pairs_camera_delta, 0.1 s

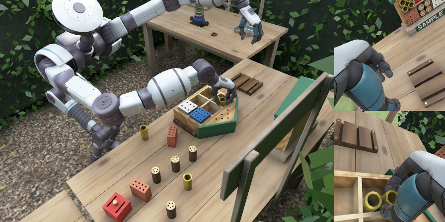R 282 -56 1286, 7 72 69, 97 -20 11, 26, tips 22 33 153, 29 79 154, 5 80 154. L 459 -409 1421, 8 73 68, -68 -46 57, 51, tips 21 -23 153, 30 -94 155, 6 -93 154. Camera 940, -7 -73 -68

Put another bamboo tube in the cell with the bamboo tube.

R: position x=+0 y=-1 z=+0 grip=-15 thumb thumb_x=+0 thumb_y=+11 thumb_z=-2 index index_x=+0 index_y=-7 index_z=-2 middle middle_x=+1 middle_y=-4 middle_z=-1 | L: position x=+0 y=+0 z=+0 thumb thumb_x=+0 thumb_y=+0 thumb_z=+0 index index_x=+0 index_y=+0 index_z=+0 middle middle_x=+0 middle_y=+0 middle_z=+0
